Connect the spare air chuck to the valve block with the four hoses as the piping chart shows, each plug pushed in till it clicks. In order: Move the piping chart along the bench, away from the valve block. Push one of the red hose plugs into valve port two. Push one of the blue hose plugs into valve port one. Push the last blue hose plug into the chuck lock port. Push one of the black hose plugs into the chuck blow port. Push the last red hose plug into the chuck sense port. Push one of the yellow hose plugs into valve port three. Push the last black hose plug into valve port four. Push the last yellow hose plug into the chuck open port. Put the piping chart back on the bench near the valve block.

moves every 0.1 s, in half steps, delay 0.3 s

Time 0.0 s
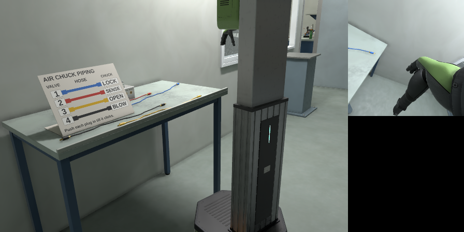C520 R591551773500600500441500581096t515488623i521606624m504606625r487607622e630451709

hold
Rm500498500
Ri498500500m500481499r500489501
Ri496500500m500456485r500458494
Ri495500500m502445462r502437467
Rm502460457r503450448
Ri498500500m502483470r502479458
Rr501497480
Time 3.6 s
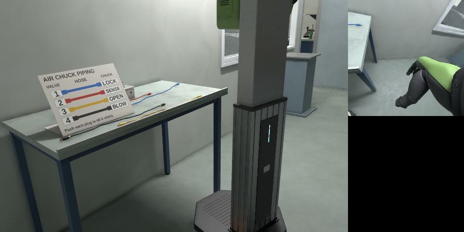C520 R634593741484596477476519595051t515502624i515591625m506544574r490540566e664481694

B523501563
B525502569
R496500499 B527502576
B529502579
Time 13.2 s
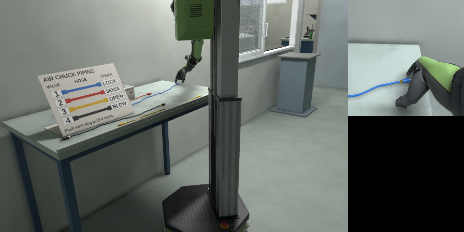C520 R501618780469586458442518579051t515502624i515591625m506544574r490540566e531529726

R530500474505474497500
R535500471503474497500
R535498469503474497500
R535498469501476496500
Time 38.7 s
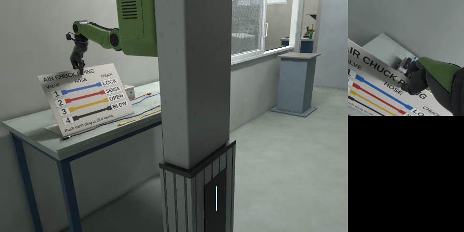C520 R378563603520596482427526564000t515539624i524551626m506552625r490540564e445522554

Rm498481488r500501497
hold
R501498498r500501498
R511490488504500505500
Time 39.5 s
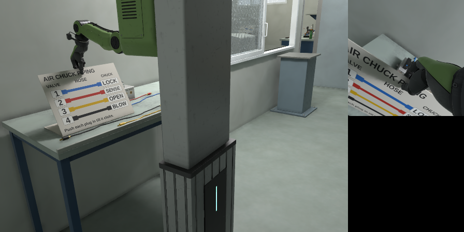C520 R379563602519597483427525564000t515540623i524551625m507552625r490542557e446525553

R558474446516500522500
R562470444516498522500
R551462453514498518500
R532450469511500513500
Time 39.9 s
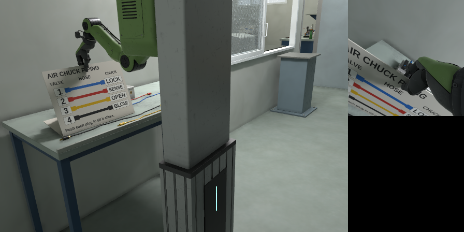C520 R389558593504600495425507565000t515540623i524551625m507552625r490542556e456543546

R511434488
R496422502
R485416511
R483426513
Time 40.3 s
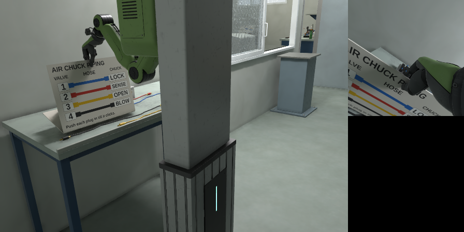C520 R398549586492600505424491565000t515540623i524551625m507552625r490542556e465554539

R490454507500500500500
hold
hold
hold
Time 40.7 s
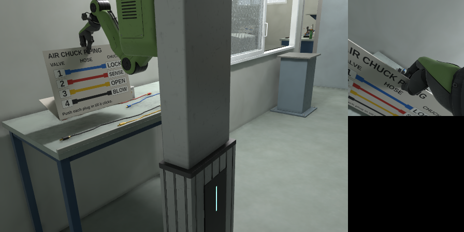C520 R396534588493600504424492565000t515540623i524551625m507552625r490542556e457545545

B500500499
B500500495
B500500488
B500500478
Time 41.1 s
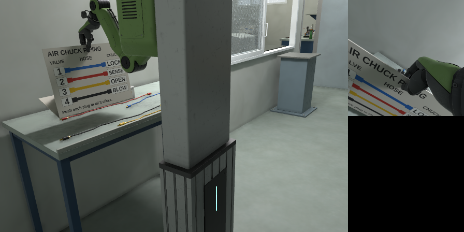C520 R396534588493600504424492565000t515540623i524551625m507552625r490542556e456544546

R503498499 B500500470
B500500462
B500500455
R503496499 B500500447
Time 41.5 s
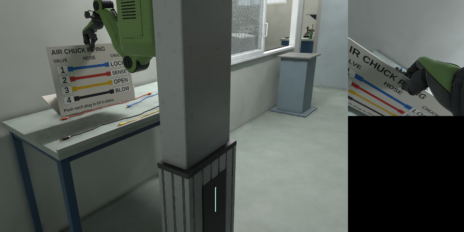C520 R399534591493600505426492567000t515540623i524551625m507552625r490542556e459544547

B500500441
B500500435
R502498501 B500500430
B500500425
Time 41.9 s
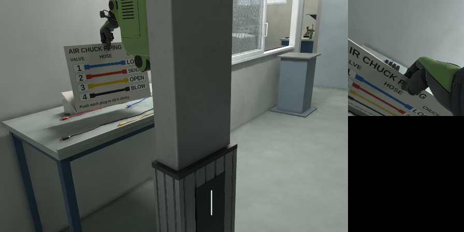C520 R420534603494600506437492577000t515540623i524551625m507552625r490542556e470544550

R503498499 B500500421
Rt506536480m498481487r500501500 B500500417
B500500415
B500500413
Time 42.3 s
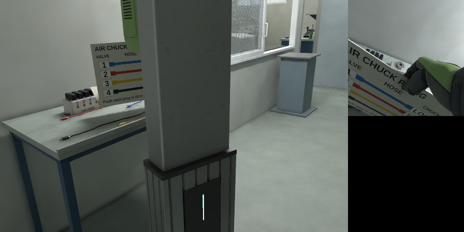C520 R450534616495600507454492588000t515540623i524551625m507552625r490542556e488544554

B500500412
B500500411
B500500412
B500500413
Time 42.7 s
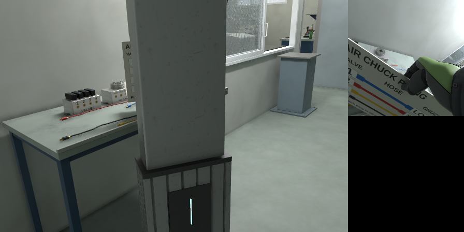C520 R489534622497600508477492597000t515540623i524551625m506551625r490543556e511544553

B499500415
B499500419
B500500422
B500500427
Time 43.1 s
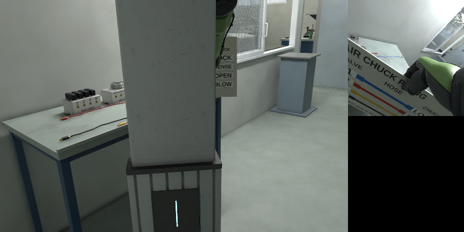C520 R530534618499600508502492600000t515540623i524551625m506551625r490543556e533544546

B500500432
B500500438
B500500444
B500500451
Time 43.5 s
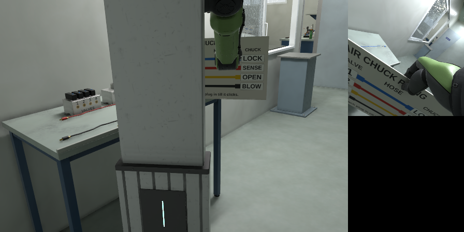C520 R560534608501600508521492597000t515540623i524551625m506551625r490543556e552544535

R498498501 B500500459
B500500467
B500500475
R497496500 B500500482
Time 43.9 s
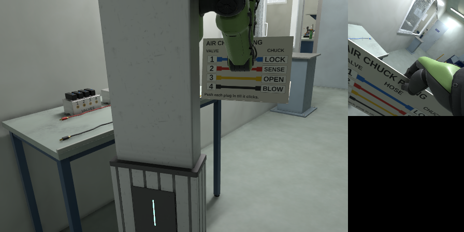C520 R583534595502600508537492593000t515540623i524551625m506551625r490543556e563544524

R496496501 B500500491
B502500497
B507500500
B514500500
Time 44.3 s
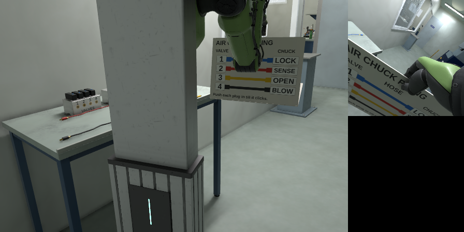C520 R593534588502600508544492590000t515540623i524551625m506551625r490543556e568544519

B522500501
B529500501
B536500500
B543500500
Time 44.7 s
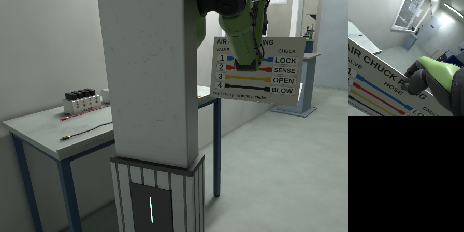C520 R595533591502600508544491589000t515540623i524551625m506551625r490543556e569544521

B549500500
B554500500
B559500499
B564500499
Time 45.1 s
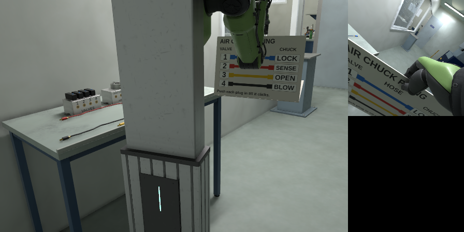C520 R601534605502600508544492589000t515540623i524551625m506551625r490543556e574544534

B568500499
B572500499
B574500499
B575500498
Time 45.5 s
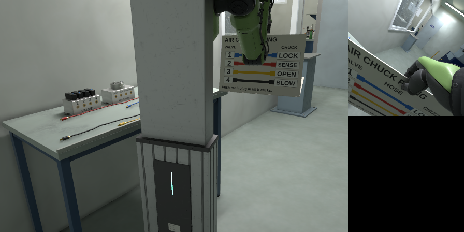C520 R611534628502600508544492589000t515540623i524551625m506551625r490543556e584544556

B576500498
B577500498
B577500499
B575500499
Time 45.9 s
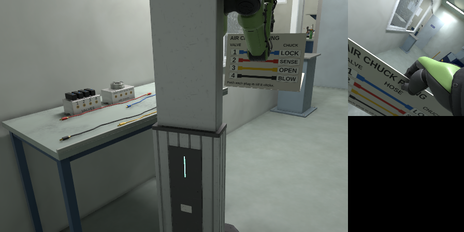C520 R623534656502600508545492589000t515540623i524551625m506551625r490543556e596544583

B573500499
Ri494478489m498481488 B570500499
B567500499
B563500499
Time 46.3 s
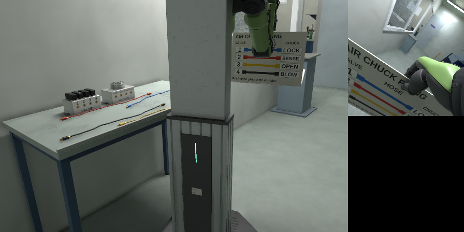C520 R635534681502600508545492589000t515540623i524551625m506551625r490543556e608544612

B558500499
B553500499
B547500499
B541500499
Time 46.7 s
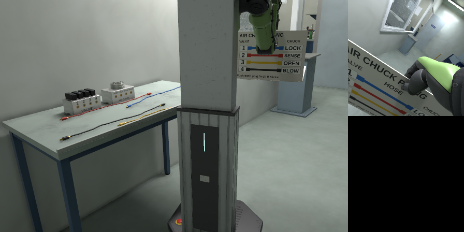C520 R647534710502600508545492589000t515540623i523551626m507551625r490543556e619544638

B534500499
B528500500
B520500500
B513500500
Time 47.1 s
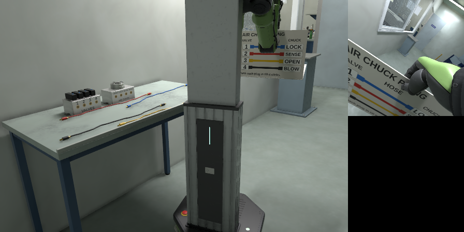C520 R655534727502600508545492589000t515540623i523551626m507551625r490543556e627544656

hold
B502500504
B501500512
B502500522
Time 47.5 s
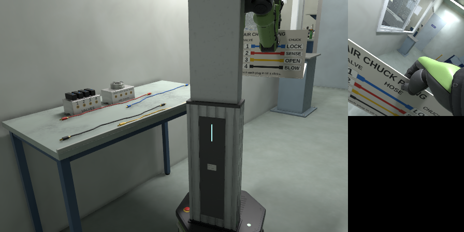C520 R658534734502600508545492589000t515540623i523551626m507551625r490543556e631544664

B503500532
R498500504 B505500540
B506500548
B507500556
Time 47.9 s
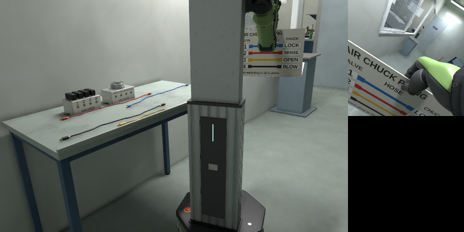C520 R653534737502600508542492590000t515540623i523551626m507551625r490543556e629544667

R497498499 B508500563
B509500569
R497498502 B509500574
B510500579
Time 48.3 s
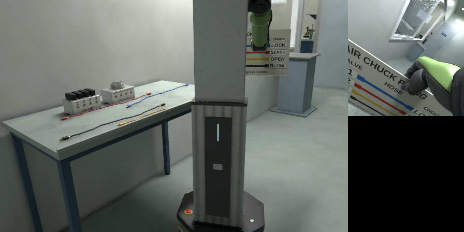C520 R637534750501600508531492595000t516540623i523551626m507551625r490543556e622544678

B510501582
R497496499 B511501585
B511501587
B511501588
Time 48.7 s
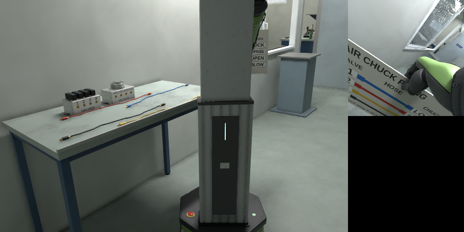C520 R607534767499600508510492599000t516540623i523551626m507551625r490543556e607544693

R498498498500500500500 B510501588
B510501586
B511501584
B511501580
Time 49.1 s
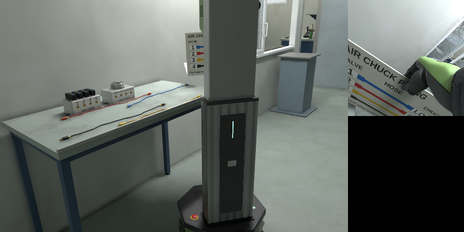C520 R562534780497600508483492598000t516540623i523551626m507551625r490543556e585544707

B510501576
R500498500 B508501570
B508501565
B507500557
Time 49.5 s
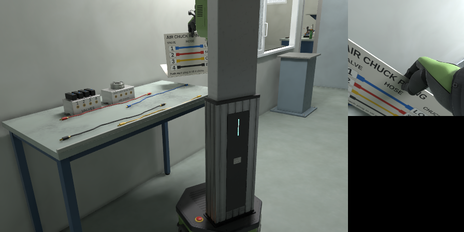C520 R527534780495600507463492592000t516540623i523551626m507551625r490543556e562544715

B506500550
R502498501 B505500542
B505500534
B503500525
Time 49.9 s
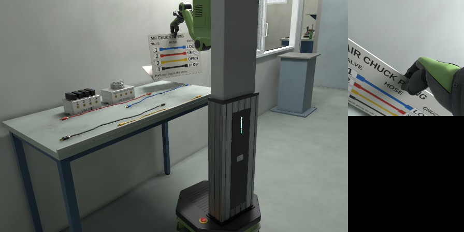C520 R493534774494600506444492583000t516540623i523551626m507551625r490543556e542544717

B502500516
R505496498t505536480
R505496498
hold
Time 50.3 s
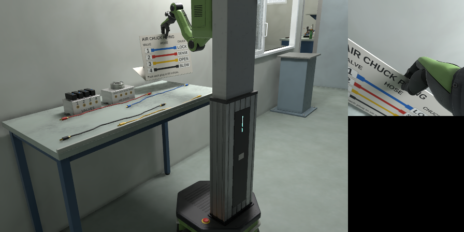C520 R479534770494600505437492577000t516540623i523551626m507551625r490543556e532544717

hold
hold
hold
R485498490500494500500
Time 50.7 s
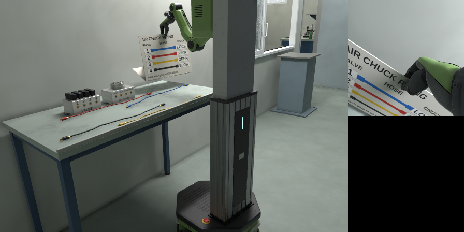C520 R479534769494600505437492577000t515539623i523551626m507551625r490543556e531544717

R466498484499488502500
R448500475501482503500
R441510470501480503500
R459534470501482498500
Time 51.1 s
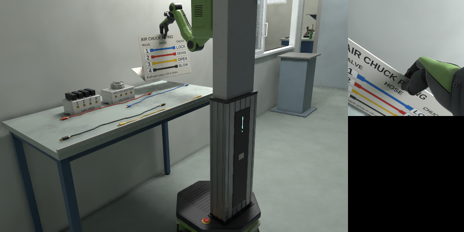C520 R477534768494600505435492576000t515539623i523551626m507551625r490543556e530544717

R483556474502484496500
R501570483
R504572491
R493564506497500496500
